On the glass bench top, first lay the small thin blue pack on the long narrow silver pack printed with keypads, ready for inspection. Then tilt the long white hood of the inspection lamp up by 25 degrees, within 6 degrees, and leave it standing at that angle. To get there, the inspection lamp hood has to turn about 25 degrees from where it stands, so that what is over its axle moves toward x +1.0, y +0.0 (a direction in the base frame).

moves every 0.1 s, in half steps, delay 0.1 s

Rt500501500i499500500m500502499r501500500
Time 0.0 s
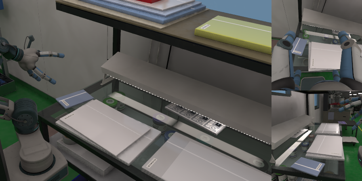C529 R400650566563558552537536414160t500407658i593500658m500594657r407500658e323660504

Rt500503500i500500499r500500499
Ri487500504r513500504
Rt500505500i487500504r513500504
Rt500506500i487500504r513500504
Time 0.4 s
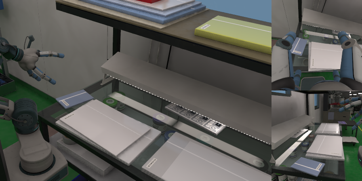C529 R400650566563558552537536414160t500410658i587500659m500595657r413500659e323660504

Rt500507500i487500503r513500503
Rt500509501i487500503r513500503
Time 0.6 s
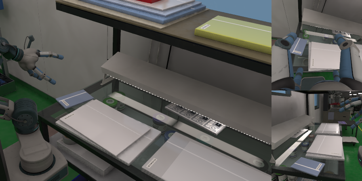C529 R400650566563558552537536414160t500414658i580500662m500595657r420500662e323660504

Rt500510500i487500502r513500502
Rt500509500i486500502r514500502
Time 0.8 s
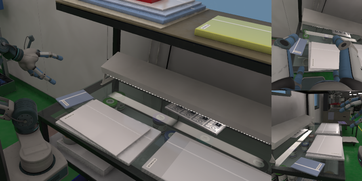C529 R400650566563558552537536414156t500420658i572500663m500595657r428500663e323660504

Rt500509499i486500501r514500501
Rt500507499i486500500r514500500
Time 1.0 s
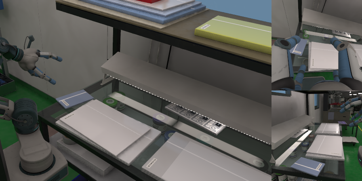C529 R400650566563558552537536414150t500426658i564500664m500595657r436500664e323660504

Ri486500500r514500500
Ri487500499r513500499
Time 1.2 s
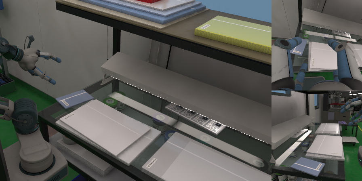C529 R400650566563558552537536414144t500432657i553500664m500595657r447500664e323660504

Ri487500499r511500499
Ri487500498
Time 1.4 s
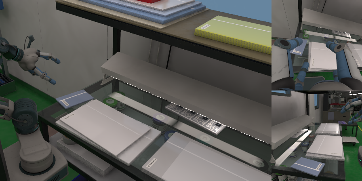C529 R400650566563558552537536414144t500432657i547500664m500595657r453500664e323660504

Ri487500498r506500498e487494506
Ri487500497r505500498e476486511
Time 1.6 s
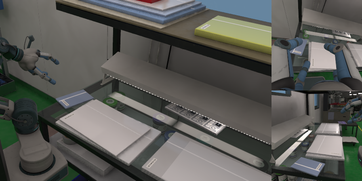C529 R400650566563558552537536414144t500432657i538500663m500595657r458500663e322660504

Ri487500497r504500498e476482511
Ri487500496r505500498e476482515
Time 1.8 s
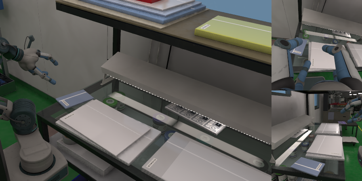C529 R400650566563558552537536414144t500432657i532500662m500595657r460500662e320658505

Ri488500496r505500498e481484515
Ri488500495r505500498e482486519
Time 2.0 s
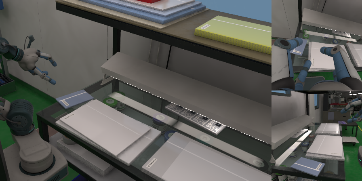C529 R400650566563558552537536414144t500432657i524500659m500595657r463500661e318656507

R503502503495492498500i488500495r504500498
R509506509487478495500i488500494r504500498e515478480
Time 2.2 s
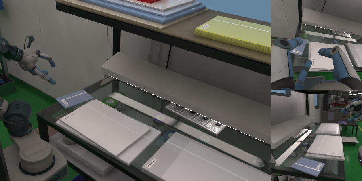C529 R400650566563558552537536414144t500432657i517500657m500595657r466500660e317655509

R516512517479462492500i489500494r503500498e534470454
R521518521471450489500i489500493e546456446
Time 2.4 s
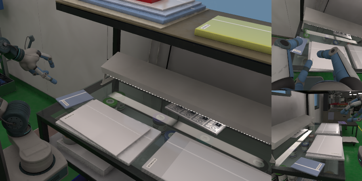C529 R401651567559560554547530417144t500432657i510500653m500595657r468500659e320652504

R522520525467442484500i489500493e547442454
R523522527467438480500i490500492e543428487
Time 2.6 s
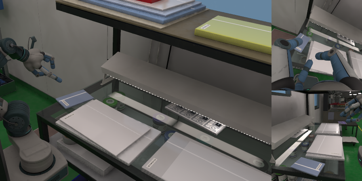C529 R404654571548566558568515428144t500432657i502500648m500595657r469500658e325645499

R526522528468436477500i490500492e543432522
R526524528469434475500i490500492e551442536
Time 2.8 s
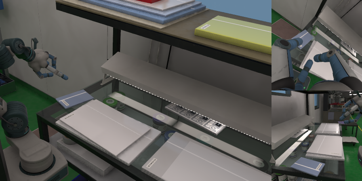C529 R405656573541569560580504440144t500432657i498500645m500595657r469500658e330638501

R528524527471434474500i491500492e560454536
R528524527475434474500i491500491e563464537
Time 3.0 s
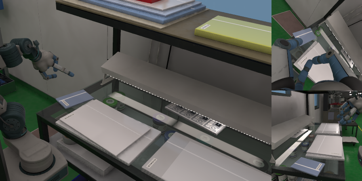C529 R408658576533572561592491462144t500432657i492500640m500595657r469500658e336633504

R528526529477434473500i492500491
R527530530476434471500i492500491
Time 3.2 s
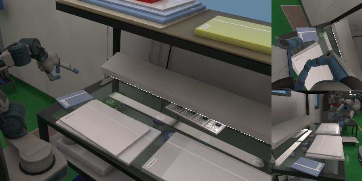C529 R411661579525575561597479486144t500432657i487500635m500595657r469500658e343630508

R527532530480434470500i492500490
R527534530481434469500i493500491
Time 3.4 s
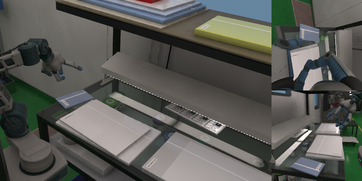C529 R413664582519578559594469512144t500432657i482500630m500595657r469500658e349628512

R527536530483434468500i496500493
R524538529484434465500i498500494
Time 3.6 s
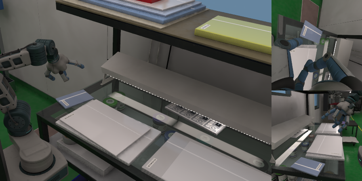C529 R416668585513580558584460536144t500432657i478500624m500595657r469500658e355627515

R520542530486434465500i499500495
R516546530488434464500i499500495
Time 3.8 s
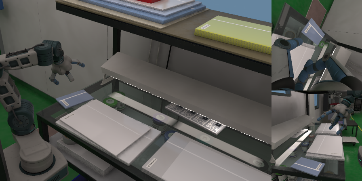C529 R419673589509583556562452562144t500432657i477500620m500595657r469500658e360627516

R512550532490434463500i499500495
R508552532491436460500i499500495
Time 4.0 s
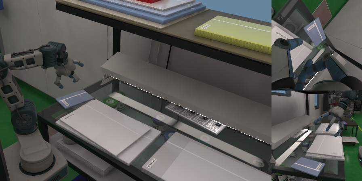C529 R420679592506584554539448576144t500432657i476500617m500595657r469500658e363626516

R500556533492438458500i499500495
R492562536493438455500i499500495
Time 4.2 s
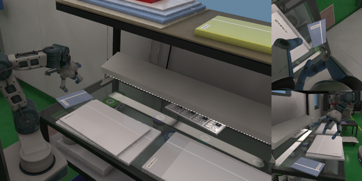C529 R421683595506584553519447582144t500432657i476500615m500595657r469500658e366626515

R487564539494440452500i500500495
R481568541494446448500i500500496
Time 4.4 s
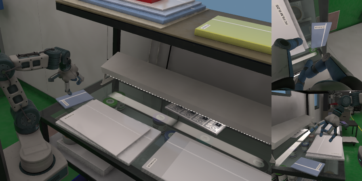C529 R420690599507585553491448585144t500432657i475500612m500595657r469500658e368625514

R476568544492452444500i500500496
R471568544492462444500i500500496
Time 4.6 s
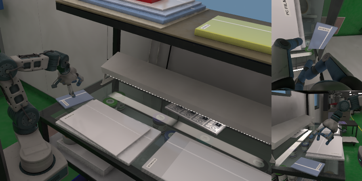C529 R418698604513584553465454582144t500432657i475500609m500595657r469500658e370625513

R472566545489472446500i500500496
R472562545486482445500i500500496
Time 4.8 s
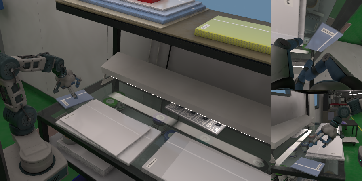C529 R416705608522583552447466577144t500432657i475500607m500595657r469500658e371624516

R471554542484490450500i500500496
R474542534485498458500i501500496
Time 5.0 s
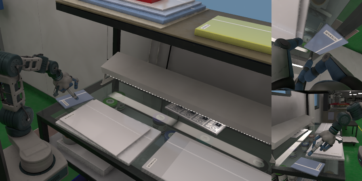C529 R413711613534580549437481575144t500432657i475500605m500595657r469500658e371624524

R482526523489502472500i501500496
Ri501500496
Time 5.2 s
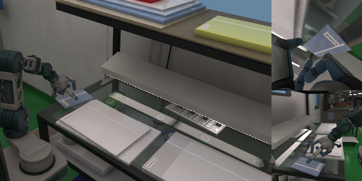C529 R411715616545578544435494576144t500432657i476500602m500595657r469500658e369626531

R497502503i500500497
R500500500i500500498
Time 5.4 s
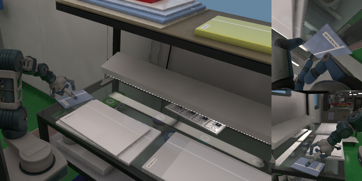C529 R411716617547577543435497576144t500432657i476500600m500595657r469500658e369626531

hold
R501502502
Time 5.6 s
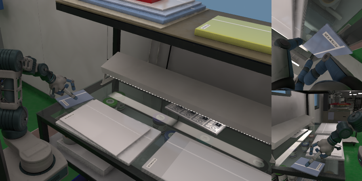C529 R411716617547577543435497576144t500432657i476500599m500595657r469500658e369626531

R509514511
R516528521
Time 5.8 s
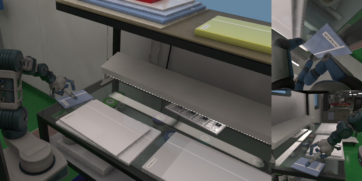C529 R411716617547577543435497576144t500432657i476500599m500595657r469500658e369627533

R514538522
R509542516e500516535
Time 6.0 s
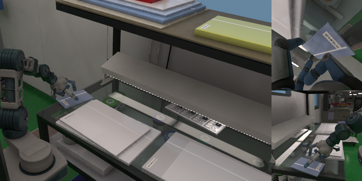C529 R413720620547577543436497576144t500432657i476500599m500595657r469500658e370628537

R506540508
R503536503
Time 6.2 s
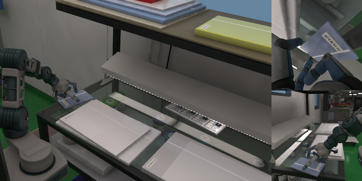C529 R413726621547577543436497576144t500432657i476500599m500595657r469500658e370630541

R503528501
R500522500
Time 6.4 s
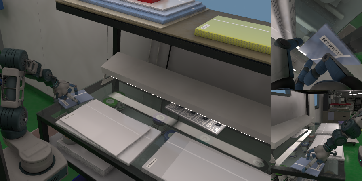C529 R414729622547577543436497576144t500432657i476500599m500595657r469500658e370631543

R497512499
hold
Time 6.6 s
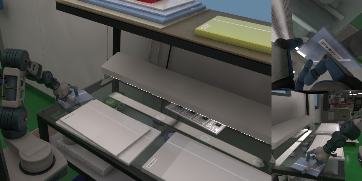C529 R414730621547577543436497576144t500432657i476500599m500595657r469500658e370631544

hold
hold
R502502499
